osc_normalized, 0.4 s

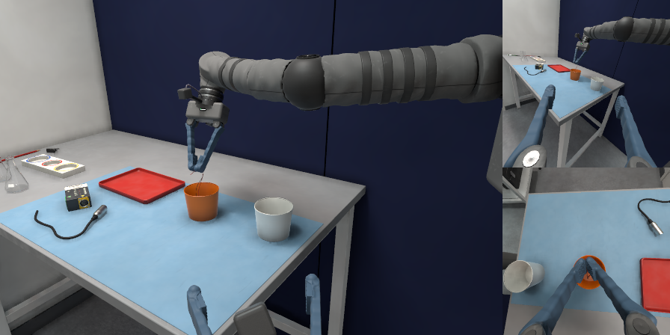R 672 -335 140, 12 47 -87, 97 -26 -1, 0. L 455 137 167, 27 -96 -7, -96 -27 2, 124. Camera 399 485 464, 15 -92 -36, -99 -16 -1

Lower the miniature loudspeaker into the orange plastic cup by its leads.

[-0.008, -0.020, -0.296, -0.119, 0.044, 0.001, 1.00, 0.000, 0.000, 0.000, 0.000, 0.000, 0.000, -1.00]
